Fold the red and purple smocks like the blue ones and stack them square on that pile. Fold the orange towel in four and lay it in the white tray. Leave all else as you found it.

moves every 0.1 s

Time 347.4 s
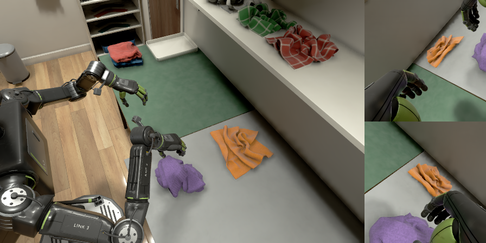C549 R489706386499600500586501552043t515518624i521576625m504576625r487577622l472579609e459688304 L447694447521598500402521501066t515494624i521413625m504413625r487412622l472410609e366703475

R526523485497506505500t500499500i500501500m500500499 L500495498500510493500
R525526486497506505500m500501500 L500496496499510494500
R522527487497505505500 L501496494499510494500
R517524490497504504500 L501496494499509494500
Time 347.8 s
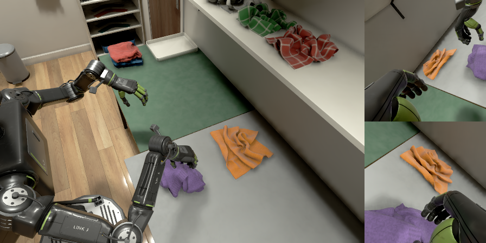C549 R500718380490599496589511544044t515518624i521576625m504576625r487577622l472579609e458691302 L448692445530595496406530516066t515494624i521413625m504413625r487412622l472410609e362705476

R512519493498503503500 L501496495499507495500
R507514496499502502500 L500497497499505497500
R503506498
L499499499
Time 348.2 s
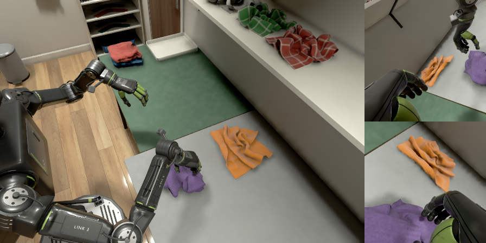C549 R503723379487599494590514542044t515517624i521576625m504577625r487577622l472579609e457692303 L448692444533594493408534521066t515494624i521413625m504413625r487412622l472410609e361707475

R499499499500500500500
R499499499
hold
hold
R499498500
hold
R499498500
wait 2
R499499500
R499501500
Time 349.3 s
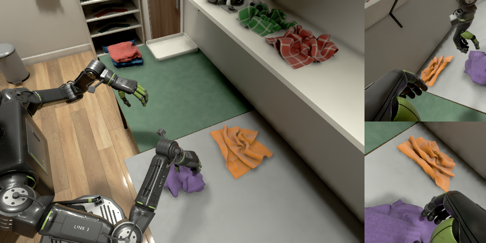C549 R503723379487599494590514542044t515517624i521576625m504577625r487577622l472579609e457692303 L448692444533594493408534521066t515494624i521413625m504413625r487412622l472410609e361707475

R499505500499499501500
R499510500499498502500
R499514501499498502500
R499516501499498503500e500502504
